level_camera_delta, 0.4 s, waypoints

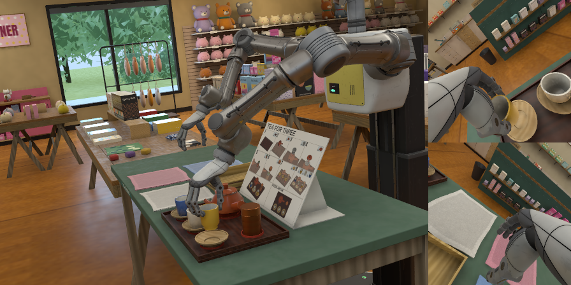R -135 429 1934, 0 100 0, -93 0 -38, 77, tips 11 4 134, 25 97 136, 7 97 136, -11 98 132. L -73 469 1254, 1 100 0, 93 -1 37, 48, tips 13 -15 134, 25 -77 136, 6 -82 135, -12 -74 131. Base. Camera 593, -2 21 98, 99 11 0

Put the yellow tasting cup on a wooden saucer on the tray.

R501500500500500500501t500500500i500500500m500500500r500499500 L498509503500500501485t496483497i499510498m500504499r500503499 B500500500
